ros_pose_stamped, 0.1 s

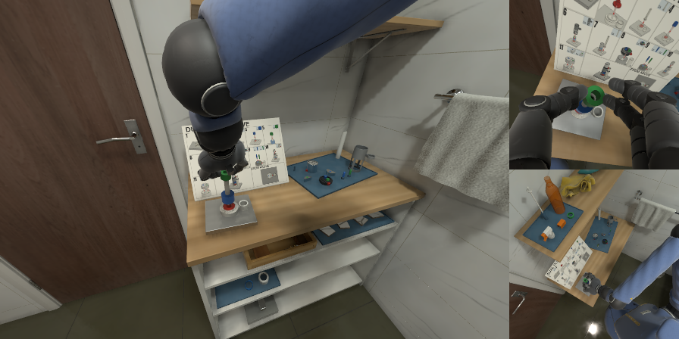R 547 236 191, 62 32 -72, 65 -73 23, 27, tips 0 -21 176, 15 31 178, -15 24 180. Base. Head 16 31. Camera 141 23 461, 83 23 -51, 27 -96 0
pose: {position: {x: 0.5469, y: 0.2357, z: 0.1915}, orientation: {x: -0.850, y: -0.369, z: -0.376, w: 0.026}}
gripper: {position: 0.0266}
thumb: {thumb_x: 0.0000, thumb_y: -0.0214, thumb_z: 0.1761}
index: {index_x: 0.0152, index_y: 0.0314, index_z: 0.1778}
middle: {middle_x: -0.0152, middle_y: 0.0241, middle_z: 0.1801}
base: {forward: 0.0000, left: 0.0000, turn_left: 0.000}
head: {pan: 0.275, tilt: 0.535}

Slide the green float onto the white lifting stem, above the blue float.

pose: {position: {x: 0.5464, y: 0.2362, z: 0.1886}, orientation: {x: -0.850, y: -0.370, z: -0.375, w: 0.022}}
gripper: {position: 0.0117}
thumb: {thumb_x: 0.0000, thumb_y: -0.0074, thumb_z: 0.1706}
index: {index_x: 0.0152, index_y: 0.0311, index_z: 0.1779}
middle: {middle_x: -0.0152, middle_y: 0.0018, middle_z: 0.1720}
base: {forward: 0.0001, left: -0.0001, turn_left: 0.000}
